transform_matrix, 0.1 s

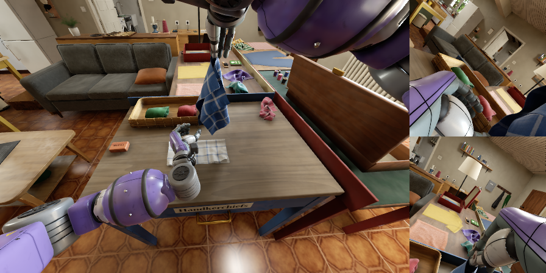R 581 -69 1168, 43 -2 -90, 88 -23 42, 0, tips 15 45 125, 21 53 126, 4 48 125, -13 47 121. L 562 5 924, 81 -55 -20, -56 -83 0, 33, tips 15 -23 124, 21 -71 125, 4 -71 125, -13 -71 122. Base. Head -5 45. Camera 182 -7 1264, 70 -6 -71, -9 -100 0
right matrix: 0.220 0.876 0.428 0.581 0.972 -0.234 -0.022 -0.069 0.081 0.421 -0.903 1.168; gripper: 0.000; thumb: 0.015 0.045 0.125; index: 0.021 0.053 0.126; middle: 0.004 0.048 0.125; ring: -0.013 0.047 0.121
left matrix: 0.167 -0.563 0.809 0.562 -0.114 -0.826 -0.551 0.005 0.979 0.000 -0.203 0.924; gripper: 0.033; thumb: 0.015 -0.023 0.124; index: 0.021 -0.071 0.125; middle: 0.004 -0.071 0.125; ring: -0.013 -0.071 0.122
base: 0.000 0.000 0.000
head: -0.087 0.786

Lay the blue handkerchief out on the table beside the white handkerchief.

right matrix: 0.221 0.876 0.428 0.581 0.972 -0.234 -0.022 -0.069 0.082 0.421 -0.903 1.168; thumb: 0.017 0.065 0.117; index: 0.020 0.038 0.120; middle: 0.005 0.043 0.123
left matrix: 0.173 -0.585 0.793 0.586 -0.119 -0.811 -0.572 -0.007 0.978 0.004 -0.210 0.918; ring: -0.012 -0.071 0.122
head: -0.087 0.789
